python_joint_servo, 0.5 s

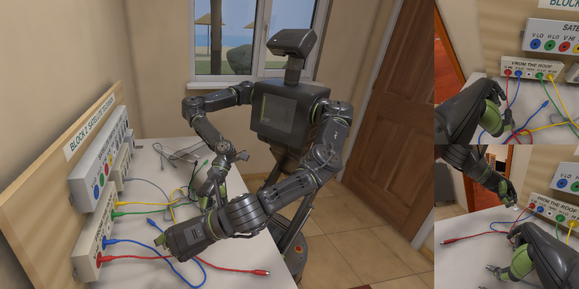R joints 86 11 -103 90 -149 53 -63, 557 119 65, 15 49 -86, 99 -4 15, 47, tips 15 4 123, 15 90 124, 6 43 74, -10 40 66, -21 39 60. L joints 79 19 -64 29 107 -56 -3, 715 132 116, -12 -63 -77, -98 19 0, 10, tips 17 -29 106, 17 -65 107, 6 -43 74, -10 -40 66, -21 -39 60. Torso joints 374. Base. Camera 914 481 574, -62 -64 -45, -73 68 3
right.servo_j([1.493, 0.194, -1.799, 1.579, -2.605, 0.921, -1.108])
right.gripper.move(0.047)
right.move_thumb(0.015, 0.004, 0.123)
right.move_index(0.015, 0.090, 0.124)
right.move_middle(0.006, 0.043, 0.074)
right.move_ring(-0.010, 0.040, 0.066)
right.move_little(-0.021, 0.039, 0.060)
left.servo_j([1.376, 0.325, -1.116, 0.498, 1.863, -0.980, -0.044])
left.gripper.move(0.010)
left.move_thumb(0.017, -0.029, 0.106)
left.move_index(0.017, -0.065, 0.107)
left.move_middle(0.006, -0.043, 0.074)
left.move_ring(-0.010, -0.040, 0.066)
left.move_little(-0.021, -0.039, 0.060)
torso.move(0.374)
base.move(0.000, 0.000, 0.000)

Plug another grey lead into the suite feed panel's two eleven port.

right.servo_j([1.474, 0.190, -1.806, 1.564, -2.625, 0.906, -1.103])
right.move_thumb(0.016, 0.004, 0.124)
right.move_index(0.014, 0.089, 0.124)
right.move_little(-0.022, 0.039, 0.059)
left.servo_j([1.376, 0.325, -1.116, 0.497, 1.863, -0.980, -0.045])
left.move_middle(0.006, -0.043, 0.075)
left.move_little(-0.021, -0.039, 0.059)
